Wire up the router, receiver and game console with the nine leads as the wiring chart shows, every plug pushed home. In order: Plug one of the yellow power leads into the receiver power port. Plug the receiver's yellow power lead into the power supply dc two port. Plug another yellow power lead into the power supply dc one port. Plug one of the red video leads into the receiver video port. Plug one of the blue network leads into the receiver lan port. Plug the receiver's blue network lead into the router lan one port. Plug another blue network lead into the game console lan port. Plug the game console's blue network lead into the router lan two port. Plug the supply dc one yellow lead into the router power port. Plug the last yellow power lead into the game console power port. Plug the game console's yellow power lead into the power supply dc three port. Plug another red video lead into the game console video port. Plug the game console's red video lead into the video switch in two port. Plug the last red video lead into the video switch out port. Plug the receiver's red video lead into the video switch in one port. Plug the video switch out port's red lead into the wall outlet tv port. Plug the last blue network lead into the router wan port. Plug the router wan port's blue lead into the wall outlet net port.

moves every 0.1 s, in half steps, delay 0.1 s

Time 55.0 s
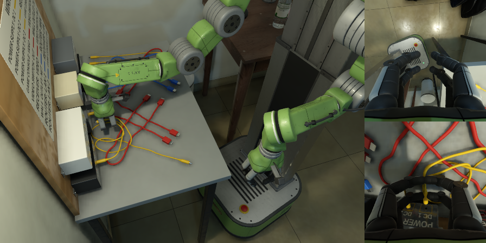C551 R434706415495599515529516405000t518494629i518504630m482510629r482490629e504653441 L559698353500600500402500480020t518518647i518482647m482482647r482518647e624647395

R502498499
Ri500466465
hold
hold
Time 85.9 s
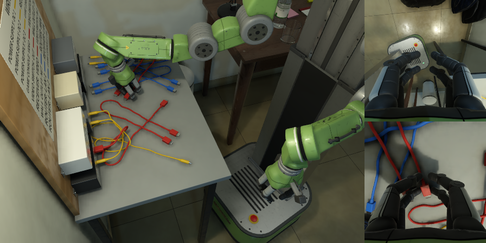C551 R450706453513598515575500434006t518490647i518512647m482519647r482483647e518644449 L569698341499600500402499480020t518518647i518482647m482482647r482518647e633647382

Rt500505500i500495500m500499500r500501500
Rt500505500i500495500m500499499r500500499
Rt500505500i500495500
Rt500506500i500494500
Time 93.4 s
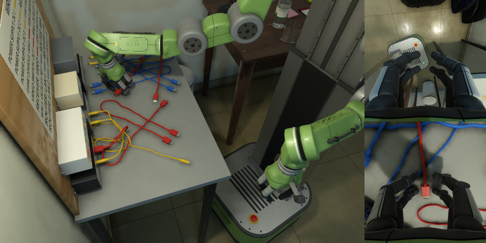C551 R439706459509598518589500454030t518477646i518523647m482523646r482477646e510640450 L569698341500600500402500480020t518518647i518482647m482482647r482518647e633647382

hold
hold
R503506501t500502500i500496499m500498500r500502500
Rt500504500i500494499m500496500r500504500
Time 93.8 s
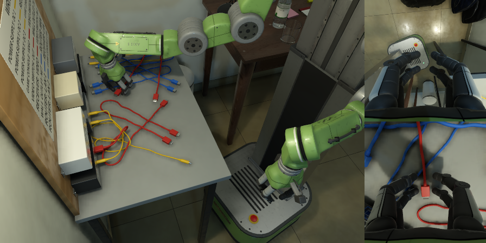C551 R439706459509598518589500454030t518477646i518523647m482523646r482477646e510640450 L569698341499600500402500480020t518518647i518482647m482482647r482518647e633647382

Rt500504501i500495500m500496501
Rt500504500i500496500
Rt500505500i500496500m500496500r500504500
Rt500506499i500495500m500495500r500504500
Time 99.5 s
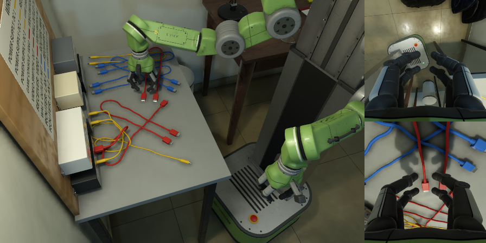C551 R464700455499600500599501488027t519479647i518522646m482522646r482478647e541644452 L569698341500600500402500480020t518518647i518482647m482482647r482518647e633647382

R492488503499506498500t500502500i500499500m500499500r500502500
R480476506499514498500t500510497i500488496m500487496r500513496
R457472514500530500500t500502500i500499500m500498500r500502500
R432474521500546500500t500507497i500491497m500491497r500510497
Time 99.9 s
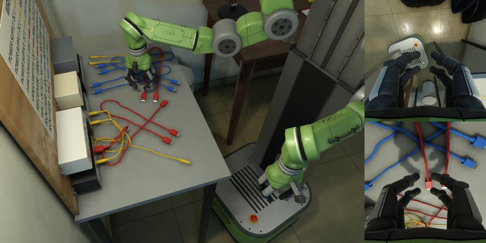C551 R461697456500600500598500481016t519484645i518516645m482516645r482484645e538643452 L569698341499600500402500480020t518518647i518482647m482482647r482518647e633647382

R411482525500560500500t500496501i500504502m500505502r500496502
R401492528500570500500
R396498531501572502500r500494502
R396500531501570502500
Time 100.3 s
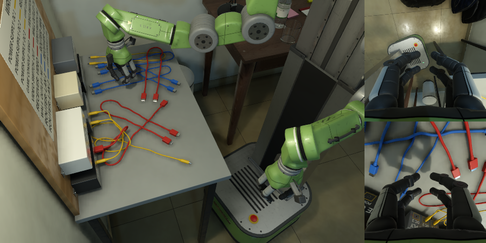C551 R438694463501600500575499434022t519481646i518519646m482519646r482482647e514639455 L568698341499600500402500480020t518518647i518482647m482482647r482518647e633647382

R403506528501562502500
R416510525501550502500
R442514517502532503500
R465514509501516504500
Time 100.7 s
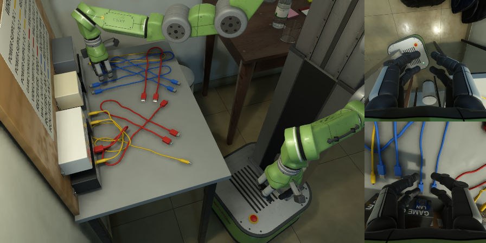C551 R421696468502600500547499412022t519481646i518519646m482519647r482481647e498633458 L568698341500600500402500480020t518518647i518482647m482482647r482518647e633647382

R488510503
R498502501
R503500501501500502500
hold
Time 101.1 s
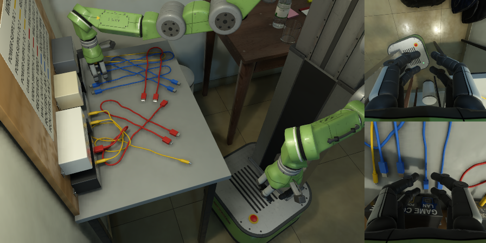C551 R418698469500600500543500410022t519481646i518519646m482519647r482481647e494631459 L569698341500600500402500480020t518518647i518482647m482482647r482518647e633647382

R502500499
R503506498
R505514497
R508524497500498500500
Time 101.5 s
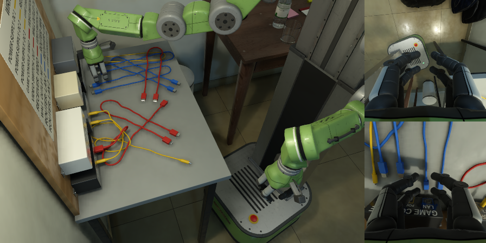C551 R418699468500600500543500410022t519481646i518519646m482519647r482481647e494632459 L568698341500600500402500480020t518518647i518482647m482482647r482518647e633647382

R506530498
R504530499
R504526499
R503518501
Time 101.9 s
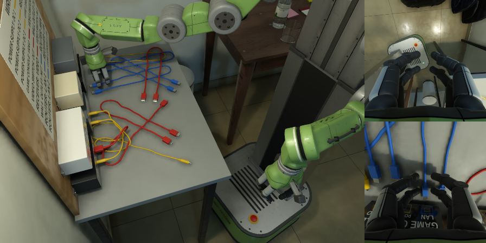C551 R418706468501600500544500410022t519481646i518519646m482519647r482481647e494634459 L568698341500600500402500480020t518518647i518482647m482482647r482518647e633647382

R502510499
hold
R504506499
hold
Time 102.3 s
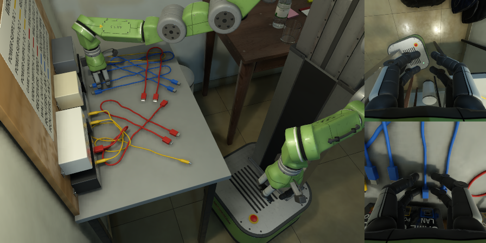C551 R418707468500600500544500410022t519481646i518519646m482519646r482481646e494634459 L569698341499600500402500480020t518518647i518482647m482482647r482518647e633647382

hold
Rt500502500i500498500m500498500r500502500
Rt500504500i500496500m500496500r500504500
Rt500504500
Rt500504500i500496500m500496500r500504500
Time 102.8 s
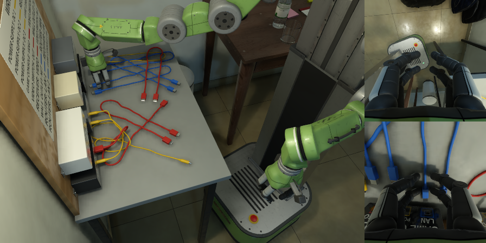C551 R418707468500600500544500410018t519483646i518517646m482518646r482483646e494634459 L569698341499600500402500480020t518518647i518482647m482482647r482518647e633647382

Rt500504500i500496500m500496500r500504500
Rt500504500i500496500m500496500r500504500
R504506499t500504500i500496500m500496500r500504500
Rt500504500i500496500m500501500r500499500
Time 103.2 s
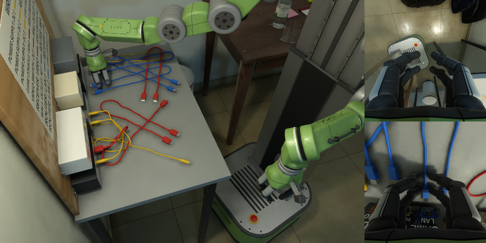C551 R418707468500600500544500410009t519488646i518513646m482515646r482486647e494634459 L569698341500600500402500480020t518518647i518482647m482482647r482518647e633647382

Rt500504500i500496500m500501500r500499500
Rt500504500i500496500
Rt500504500i500496500
Rt500505500i500495500
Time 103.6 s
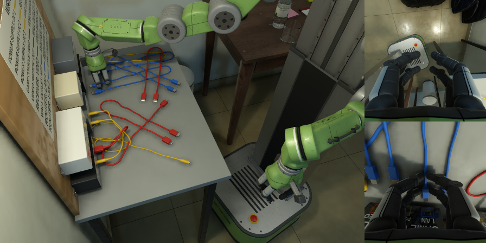C551 R418707468500600500544500410002t519492647i518510647m482516646r482485647e494634459 L569698341500600500402500480020t518518647i518482647m482482647r482518647e633647382

Rt500506500
Rt500507499i500494499
Rt500511495i500485494m500488496r500512496
Rt500527482i500462475m500464479r500536479
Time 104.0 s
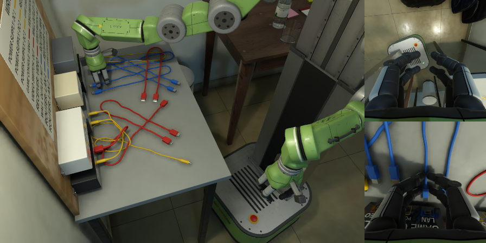C551 R418707468500600500544500410001t519493648i518510648m482516646r482485646e494634459 L569698341499600500402500480020t518518647i518482647m482482647r482518647e633647382

Rt500540467i500447451m500449458r500550458
Rt500543462i500445443m500447451r500552451
R504506499t500543463i500445444
R504498499r500551453
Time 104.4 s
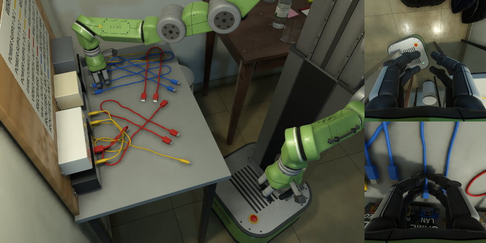C551 R418707468500600500544500410000t519494647i518510647m482513645r482489645e494634459 L569698341500600500402500480020t518518647i518482647m482482647r482518647e633647382

R504488499i500445445m500447452
R503464501
R503444501
R504446499
